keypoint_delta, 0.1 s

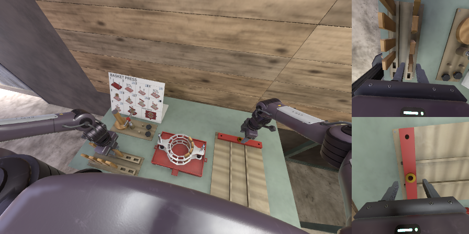R 418 708 355, 0 100 0, -25 0 -97, 66. L -336 669 251, 0 100 0, 25 0 97, 30. Base. Camera 793, 0 82 58, 100 0 0

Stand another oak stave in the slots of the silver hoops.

R500500500 L499514499501499502501500502 B500500500
